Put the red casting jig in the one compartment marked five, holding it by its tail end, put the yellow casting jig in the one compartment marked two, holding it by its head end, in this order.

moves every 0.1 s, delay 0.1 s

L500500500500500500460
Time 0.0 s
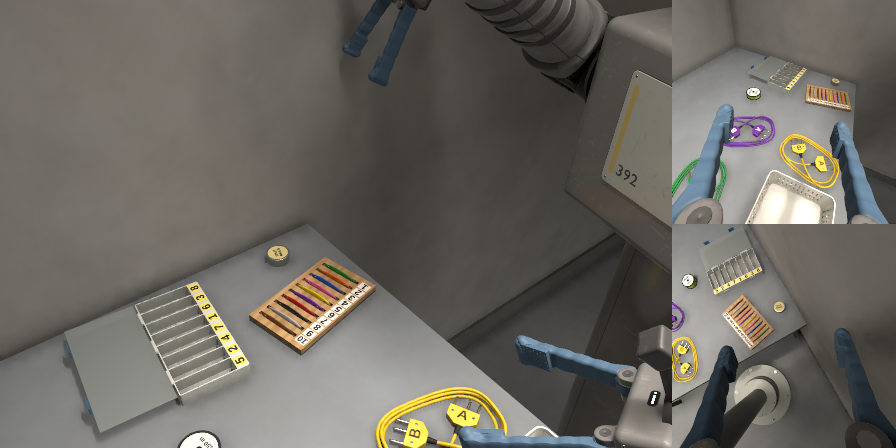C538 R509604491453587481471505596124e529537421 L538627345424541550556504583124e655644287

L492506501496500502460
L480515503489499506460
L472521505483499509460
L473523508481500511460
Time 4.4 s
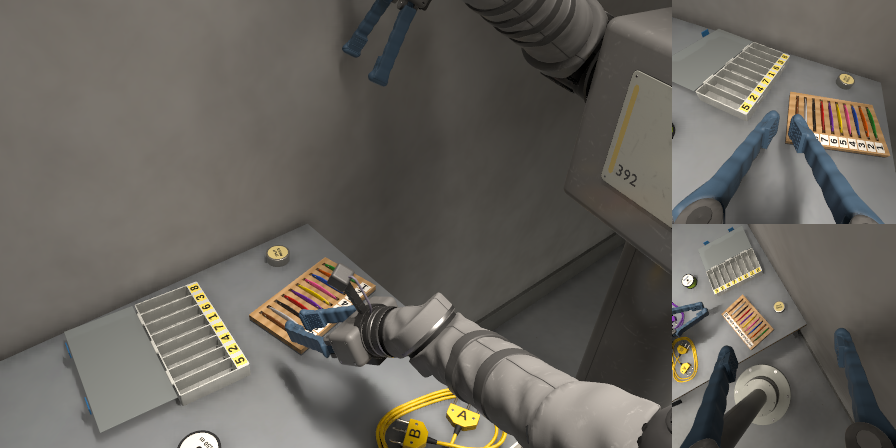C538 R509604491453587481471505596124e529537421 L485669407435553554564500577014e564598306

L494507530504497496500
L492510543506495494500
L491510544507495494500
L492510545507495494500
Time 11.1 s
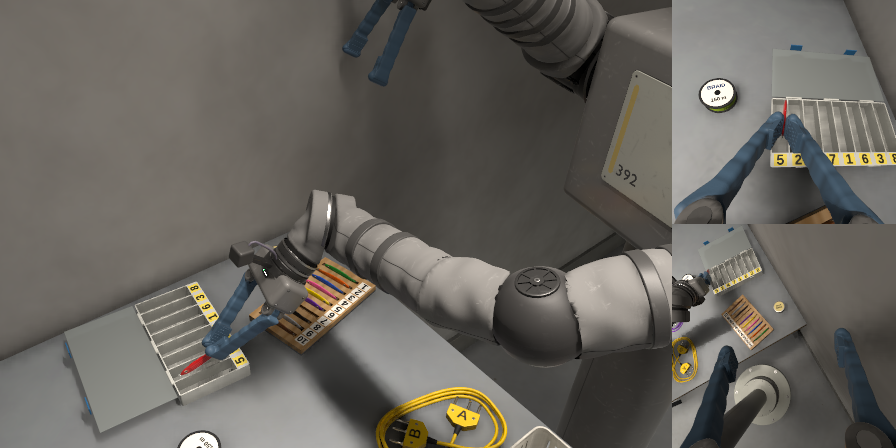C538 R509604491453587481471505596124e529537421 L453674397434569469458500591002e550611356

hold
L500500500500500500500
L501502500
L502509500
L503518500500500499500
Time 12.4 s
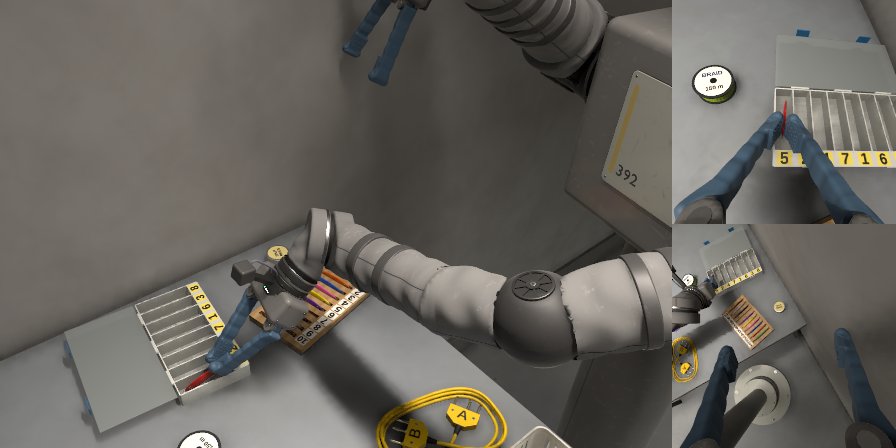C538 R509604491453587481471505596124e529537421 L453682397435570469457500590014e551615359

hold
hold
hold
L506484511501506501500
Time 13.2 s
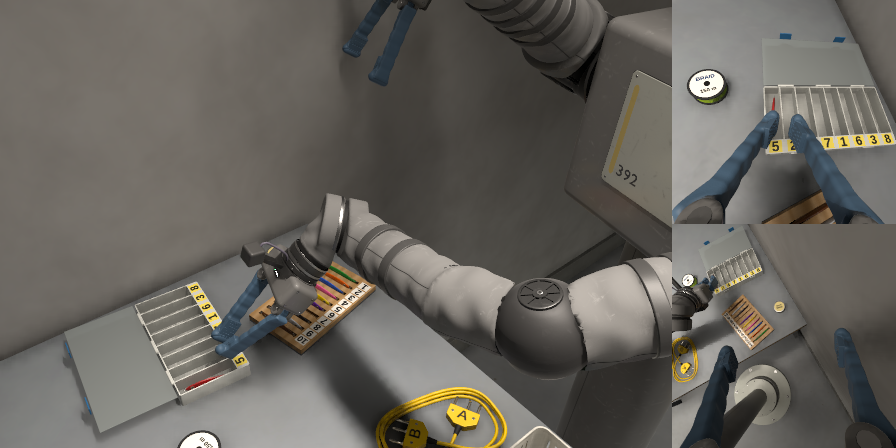C538 R509604491454587481471505596124e529536421 L458673405430568481471496596014e551612349

L521498539505521504500e502498481
L521502540505521503500
L521503539505521503500
L522504540506520503500
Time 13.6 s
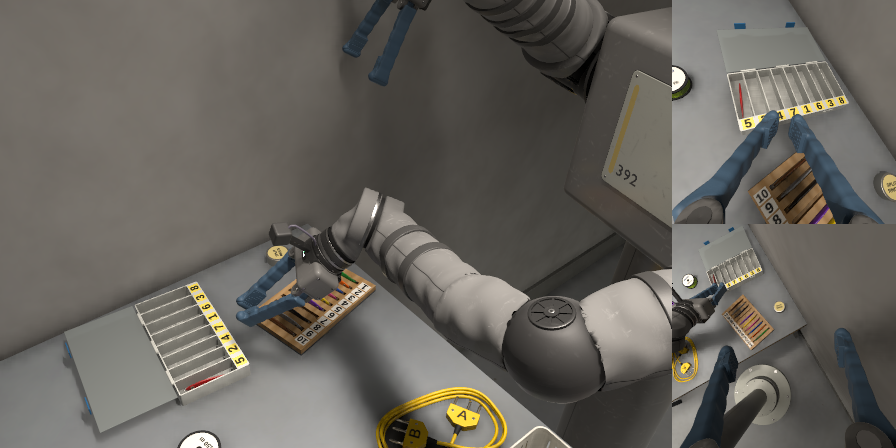C538 R509604491454587481471505596124e529536421 L464672417425566500492491599014e551611345

L522503539506520504500
L523504539506521504500
L523504539505521504500
L523504539505521503500
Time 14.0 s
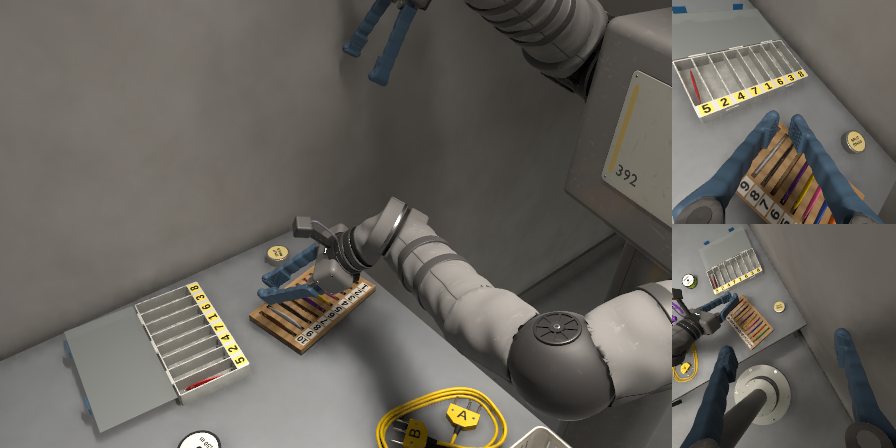C538 R509604491453587481471505596124e529536421 L471673431425562523517485597014e552613341

L523503539505521503500
L522503539506521503500
L521502537506520503500
L516502526504514503500
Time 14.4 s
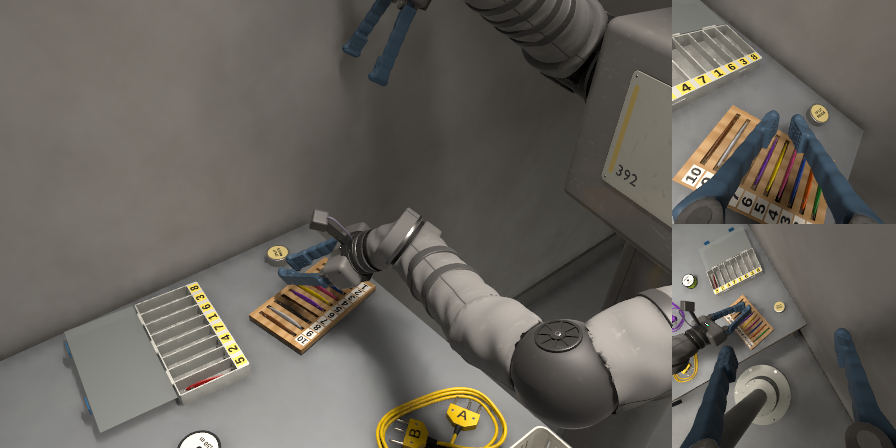C538 R509604491453587481471505596124e529537421 L480675447432556547544480587014e553615341

hold
hold
hold
hold
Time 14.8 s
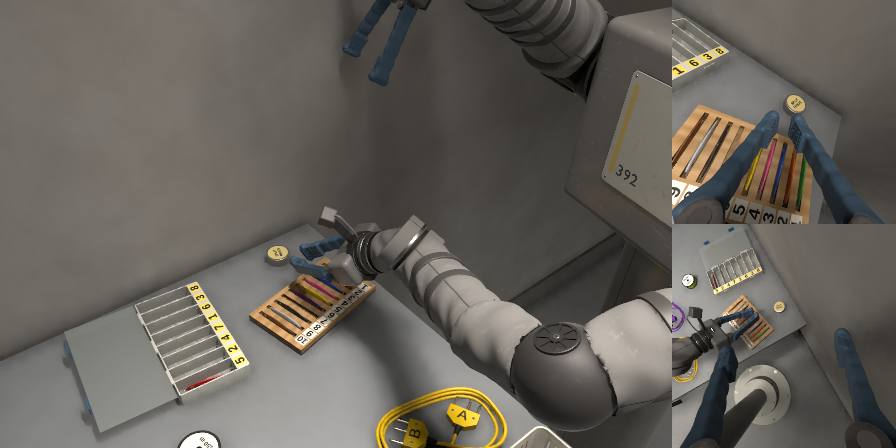C538 R509604491454587481471505596124e529537421 L483675452435553555552479583014e553616341

L498513499
L497525499
L498528499
L500521500501500500500
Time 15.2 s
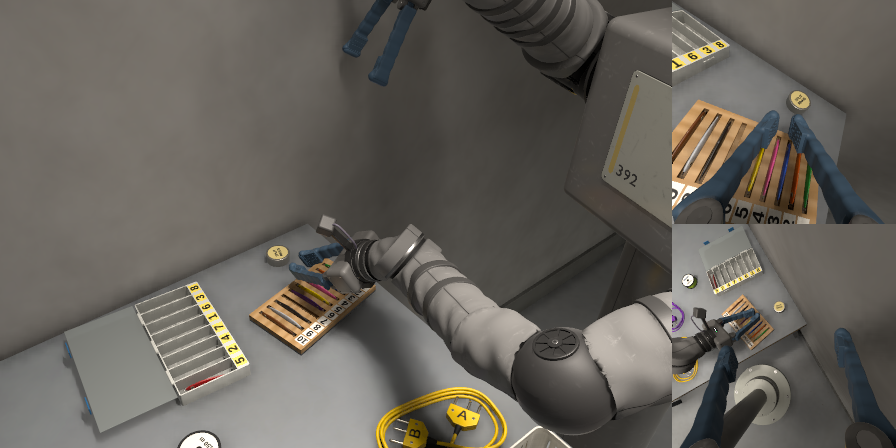C538 R509604491453587481471505596124e529537421 L482680451435553555552479583014e554618342

L502512498
L503506496
L507502492
L512502489
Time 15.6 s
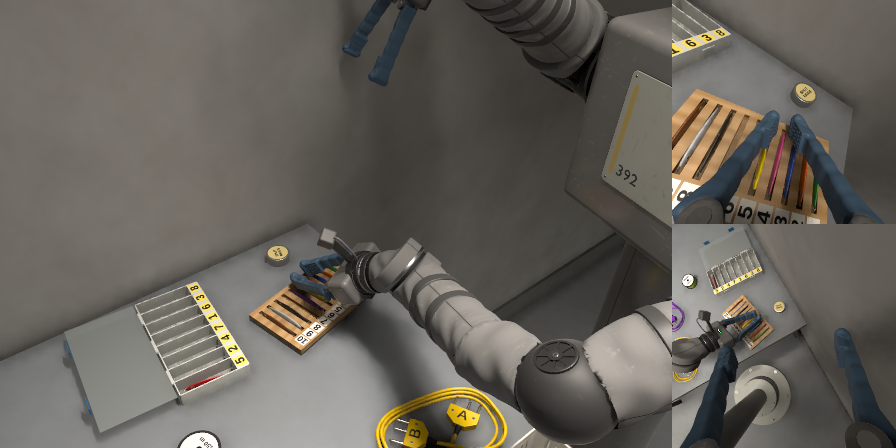C538 R509604491453587481471505596124e529537421 L483684450435553555552478582014e556623341

L514502488
L513501489
L510502492
L507500494
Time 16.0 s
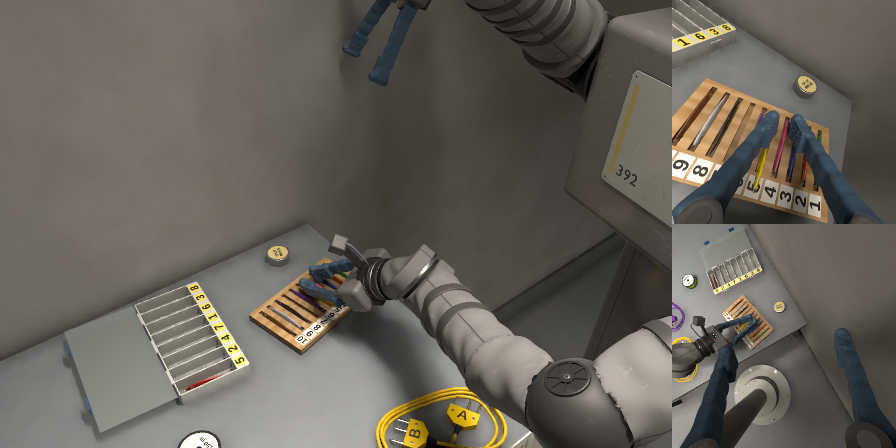C538 R509604491453587481471505596124e529536421 L487684447435552555552478582014e557624337

L505493496
L505486495499500500500
L510485487495504503500
L517491478491507507500
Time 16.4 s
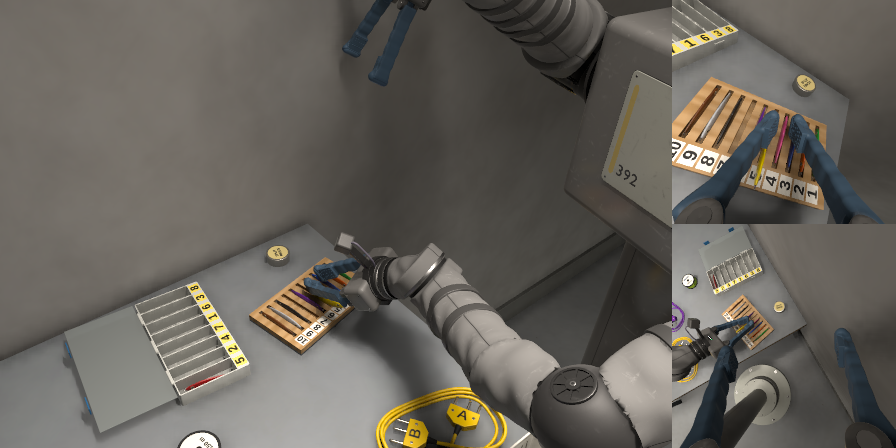C538 R509604491453587481471505596124e529536421 L490680444435553555553480582014e557621333

L521496472488510510500
L522498472487511511500
L515498480491508508500
L508500490495504504500
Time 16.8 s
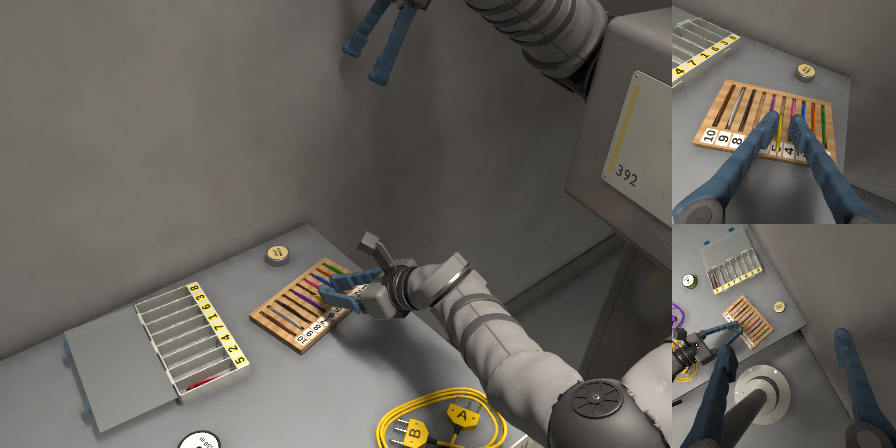C538 R509604491454587481471505596124e529536421 L497679436435553555563497578014e558617325

hold
hold
hold
L502506499
L503512498
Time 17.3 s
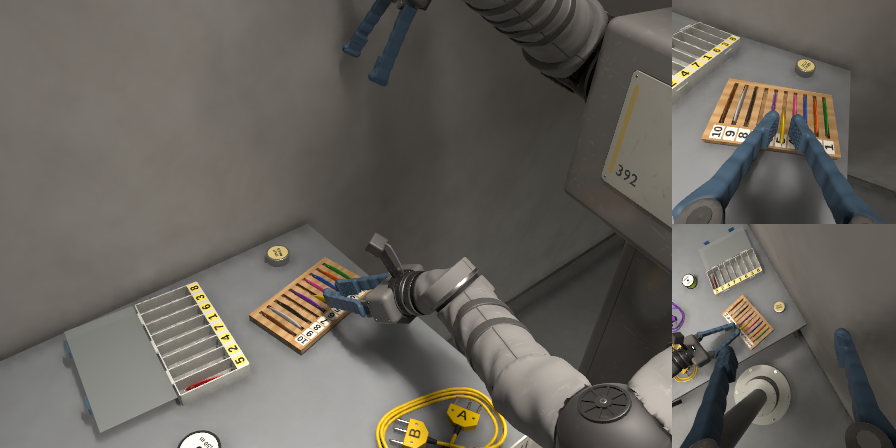C538 R509604491453587481471505596124e529537421 L498679434435553555565500576014e559616323

L503514498
L501511499
L501507500
hold
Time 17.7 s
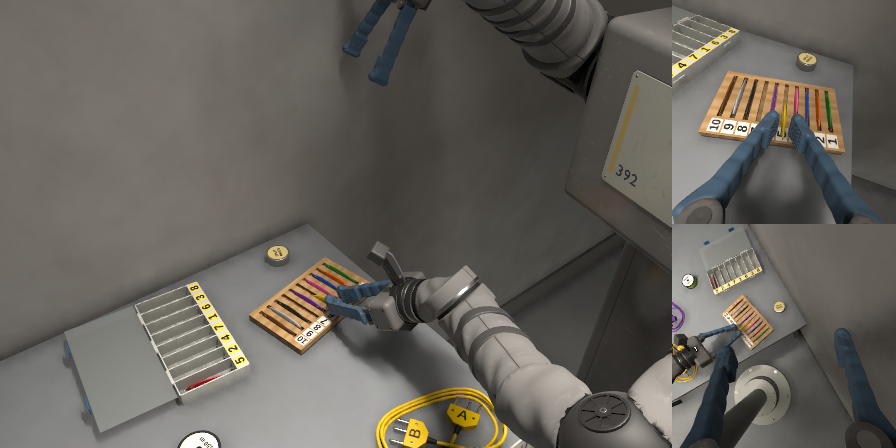C538 R509604491453587481471505596124e529537421 L499683434435553555564500576014e560618323

hold
L500500500500500500486
hold
hold
hold
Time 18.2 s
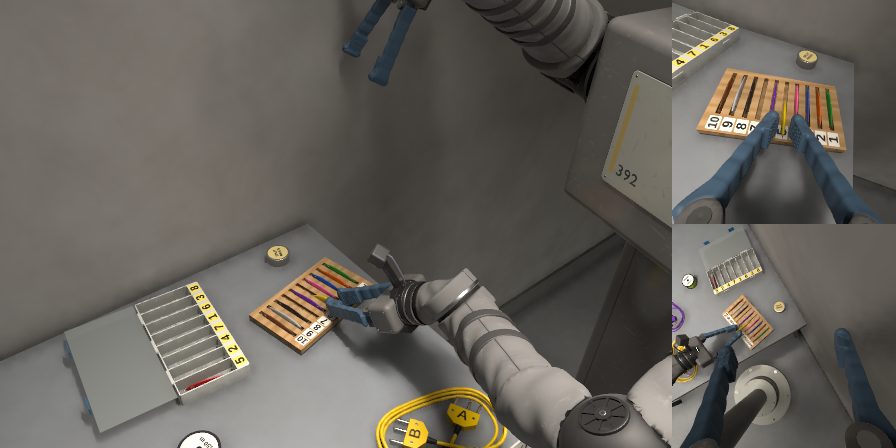C538 R509604491453587481471505596124e529537421 L499684434435553555564500576014e560619323

hold
hold
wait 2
L500493500
L498485499500499500500
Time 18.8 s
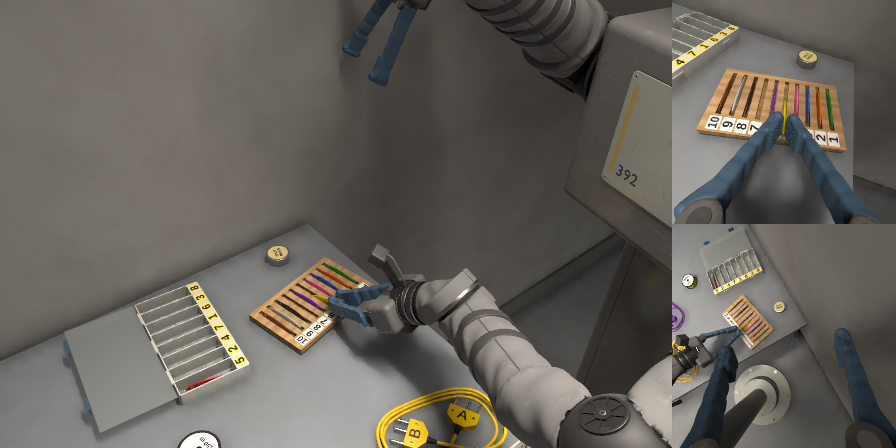C538 R509604491453587481471505596124e529537421 L499684434435553555564500576003e560619323

L491476495501493499500
L483471489502486497500
L476471485503481496500
L471475482503479495500
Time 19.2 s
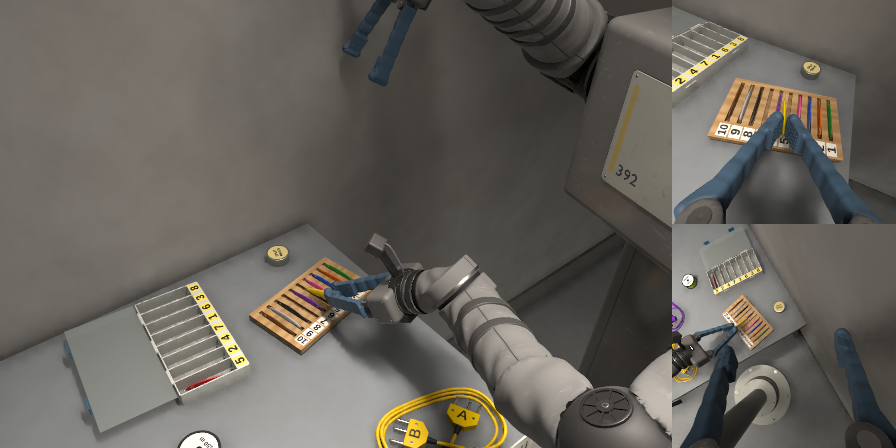C538 R509604491453587481471505596124e529537421 L495676432431554549557497582003e559614323

L468484481502478495500
L467491480502478496500
L468497480502478496500
L468501479503478496500
